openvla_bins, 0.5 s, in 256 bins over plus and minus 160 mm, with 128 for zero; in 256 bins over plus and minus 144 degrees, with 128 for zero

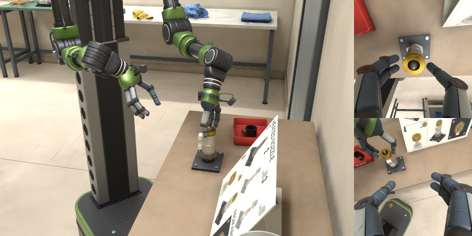R -88 -36 1230, 57 81 13, -41 42 -81, 74, tips 0 -46 145, 12 45 147, -12 45 147. L 113 34 1313, 2 87 49, -41 46 -79, 57, tips 0 37 146, 12 -37 147, -12 -36 146. Base. Camera 765, -1 -89 -45

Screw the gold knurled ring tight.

128 128 128 128 128 128 150 128 128 128 128 128 128 128 128 128 128 128 127 127 112 120 116 128 128 128 128 128 128 128 128 128 128 128 128
